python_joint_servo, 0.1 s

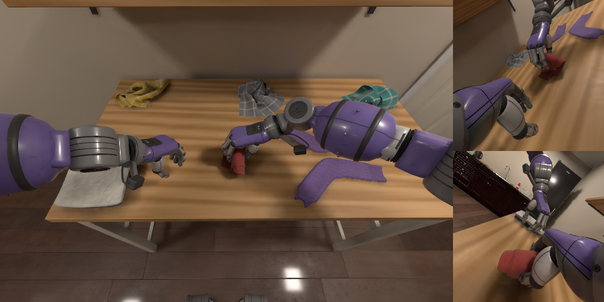R joints 83 40 -81 87 118 -46 -71, 469 -24 840, -1 30 -95, -4 95 30, 17, tips 16 26 124, 21 58 126, 4 58 126, -13 52 122. L joints 108 64 -113 128 37 -41 52, 420 150 862, 1 -1 -100, -82 57 -1, 32, tips 15 -23 124, 21 -70 125, 4 -70 125, -13 -70 121. Torso joints 438. Base. Head 0 54. Camera 156 0 1311, 58 0 -81, 0 -100 0
right.servo_j([1.451, 0.695, -1.407, 1.523, 2.060, -0.803, -1.245])
right.gripper.move(0.017)
right.move_thumb(0.016, 0.026, 0.124)
right.move_index(0.021, 0.058, 0.126)
right.move_middle(0.004, 0.058, 0.126)
right.move_ring(-0.013, 0.052, 0.122)
left.servo_j([1.877, 1.116, -1.972, 2.235, 0.645, -0.715, 0.914])
left.gripper.move(0.032)
left.move_thumb(0.015, -0.023, 0.124)
left.move_index(0.021, -0.070, 0.125)
left.move_middle(0.004, -0.070, 0.125)
left.move_ring(-0.013, -0.070, 0.121)
torso.move(0.438)
base.move(0.000, 0.000, 0.000)
head.move(0.000, 0.951)

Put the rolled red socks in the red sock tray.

right.servo_j([1.468, 0.724, -1.398, 1.567, 2.053, -0.798, -1.201])
right.gripper.move(0.002)
right.move_thumb(0.015, 0.029, 0.124)
right.move_index(0.021, 0.055, 0.125)
right.move_middle(0.004, 0.057, 0.126)
left.move_thumb(0.015, -0.024, 0.124)
